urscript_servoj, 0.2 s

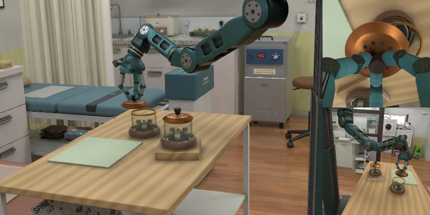R joints 39 55 59 37 -96 121, 571 -309 968, 0 1 -100, -86 -50 0, 18, tips 0 -16 152, 16 9 152, -15 9 152. Torso joints 660. Base. Camera 86 1529 1385, 20 -95 -24, -98 -19 -4
servoj([0.6776, 0.9538, 1.0292, 0.6543, -1.6720, 2.1126])
rq_move(225)
set_thumb([0.000, -0.016, 0.152])
set_index([0.016, 0.009, 0.152])
set_middle([-0.015, 0.009, 0.152])
set_torso([0.660])
set_base([0.000, 0.000, 0.0000])

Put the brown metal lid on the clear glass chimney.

servoj([0.7102, 0.9530, 1.0263, 0.6651, -1.6868, 2.0863])
rq_move(250)
set_thumb([0.000, -0.002, 0.145])
set_index([-0.002, -0.001, 0.142])
set_middle([0.002, -0.001, 0.142])
set_base([0.000, 0.000, -0.0003])
